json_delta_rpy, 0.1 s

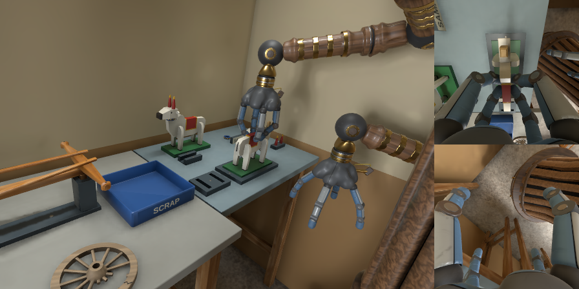R 339 58 787, 0 -1 -100, -79 62 0, 195, tips 0 -110 179, 109 0 179, 0 109 179, -109 0 179. L 499 298 952, 0 1 -100, 1 -100 -1, 22, tips 0 21 177, 20 -3 177, 2 -21 177, -19 3 177. Base. Camera -377 456 1273, 92 -3 -39, 2 -99 11

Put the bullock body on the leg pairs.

{"left": {"position": {"x": 0.0, "y": 0.0, "z": -0.9}, "grip": 0.04}}
